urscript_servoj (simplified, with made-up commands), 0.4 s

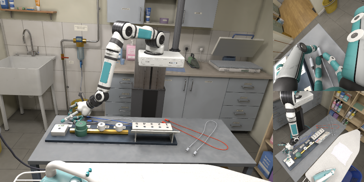R joints 41 71 90 72 -41 156, 430 -526 27, -8 -76 -65, 6 64 -76, 27, tips 0 -21 147, 112 -37 129, 12 18 147, -13 18 147, -112 -37 129. Torso joints 892. Base. Camera 1527 -186 706, -91 5 -40, 3 100 6
servoj([0.7127, 1.2394, 1.5754, 1.2513, -0.7192, 2.7303])
rq_move(212)
set_thumb([0.000, -0.021, 0.147])
set_index([0.112, -0.037, 0.129])
set_middle([0.012, 0.018, 0.147])
set_ring([-0.013, 0.018, 0.147])
set_little([-0.112, -0.037, 0.129])
set_torso([0.892])
set_base([0.000, 0.000, 0.0000])

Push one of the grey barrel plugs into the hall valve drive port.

servoj([0.7096, 1.2626, 1.5603, 1.2469, -0.7233, 2.7411])
rq_move(241)
set_thumb([0.000, -0.011, 0.147])
set_middle([0.008, 0.010, 0.147])
set_ring([-0.007, 0.010, 0.147])
set_base([0.000, 0.000, 0.0001])
